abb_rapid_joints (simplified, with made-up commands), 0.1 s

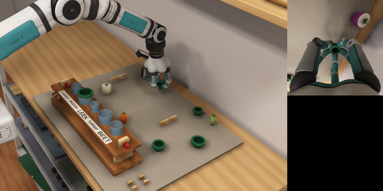R joints -4 62 60 0 48 43, 798 46 918, 17 0 -99, 77 -63 13, 27, tips 0 -22 147, 20 -6 147, 13 17 147, -13 17 146, -22 -7 147. Torso joints 754. Base. Camera 3 -905 1729, 49 65 -58, 82 -58 4
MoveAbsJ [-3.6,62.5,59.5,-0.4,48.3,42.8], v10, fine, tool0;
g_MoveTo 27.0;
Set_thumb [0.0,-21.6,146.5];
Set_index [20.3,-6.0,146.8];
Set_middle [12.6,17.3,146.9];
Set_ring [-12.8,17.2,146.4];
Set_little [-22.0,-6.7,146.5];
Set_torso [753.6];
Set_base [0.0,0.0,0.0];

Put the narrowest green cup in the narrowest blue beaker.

MoveAbsJ [-3.3,53.7,73.8,-0.7,43.1,44.8], v600, fine, tool0;
g_MoveTo 12.4;
Set_thumb [0.0,-13.3,142.5];
Set_index [8.0,-2.8,140.9];
Set_middle [4.5,6.8,140.8];
Set_ring [-5.2,6.8,140.0];
Set_little [-8.8,-2.3,139.7];
Set_base [0.0,0.1,0.0];
